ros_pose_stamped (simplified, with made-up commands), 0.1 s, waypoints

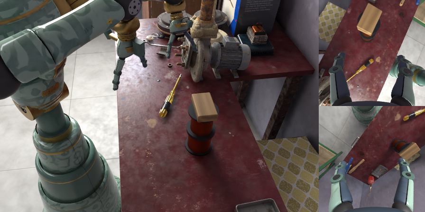R 352 62 422, 0 0 -100, 0 100 0, 83, tips 0 -49 96, 0 49 97. L 313 330 315, 42 -28 -86, -39 -92 10, 83, tips 0 50 96, 0 -49 97. Camera 718 -299 843, -43 55 -72, 79 61 -1
right_pose: {position: {x: 0.3524, y: 0.0621, z: 0.4224}, orientation: {x: 0.001, y: -1.000, z: 0.001, w: 0.001}}
right_gripper: {position: 0.0832}
right_thumb: {thumb_x: 0.0000, thumb_y: -0.0495, thumb_z: 0.0965}
right_index: {index_x: 0.0000, index_y: 0.0490, index_z: 0.0969}
left_pose: {position: {x: 0.3128, y: 0.3299, z: 0.3149}, orientation: {x: 0.948, y: -0.179, z: 0.242, w: 0.100}}
left_gripper: {position: 0.0832}
left_thumb: {thumb_x: 0.0000, thumb_y: 0.0496, thumb_z: 0.0964}
left_index: {index_x: 0.0000, index_y: -0.0493, index_z: 0.0967}

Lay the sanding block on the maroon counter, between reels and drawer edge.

right_pose: {position: {x: 0.3526, y: 0.0620, z: 0.4221}, orientation: {x: 0.001, y: -1.000, z: 0.001, w: 0.000}}
left_pose: {position: {x: 0.3417, y: 0.3322, z: 0.2913}, orientation: {x: 0.905, y: -0.242, z: 0.323, w: 0.133}}
